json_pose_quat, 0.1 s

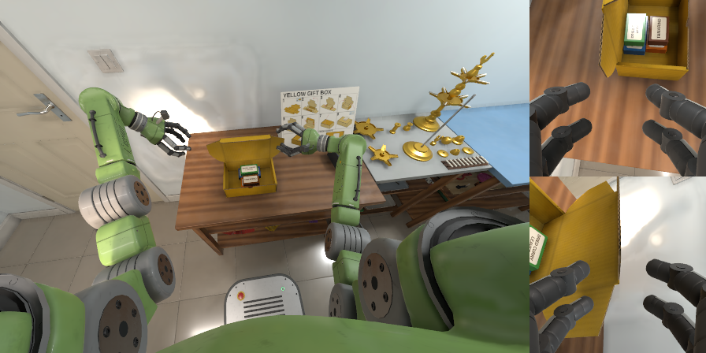R 615 -150 1032, 55 79 -27, 44 0 90, 48, tips 19 -31 147, 18 33 146, -18 32 147, -18 -32 147. L 643 229 1027, 14 -58 -80, -99 -8 -11, 48, tips 19 31 146, 18 -32 147, -18 -32 146, -18 32 147. Base. Head -8 55. Camera 105 -10 1520, 57 -8 -82, -14 -99 0
{"right": {"position": [0.615, -0.150, 1.032], "rotation": [0.074, 0.374, 0.702, 0.602], "gripper": 0.048, "thumb": [0.019, -0.031, 0.147], "index": [0.018, 0.033, 0.146], "middle": [-0.018, 0.032, 0.147], "ring": [-0.018, -0.032, 0.147]}, "left": {"position": [0.643, 0.229, 1.027], "rotation": [0.171, 0.687, -0.656, 0.262], "gripper": 0.048, "thumb": [0.019, 0.031, 0.146], "index": [0.018, -0.032, 0.147], "middle": [-0.018, -0.032, 0.146], "ring": [-0.018, 0.032, 0.147]}, "base": [0.000, 0.000, 0.000], "head": [-0.141, 0.959]}

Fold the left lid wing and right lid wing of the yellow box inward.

{"right": {"position": [0.626, -0.167, 1.031], "rotation": [0.019, 0.457, 0.705, 0.541], "index": [0.018, 0.032, 0.146]}, "left": {"position": [0.643, 0.230, 1.027], "thumb": [0.019, 0.032, 0.146], "middle": [-0.018, -0.032, 0.147]}}
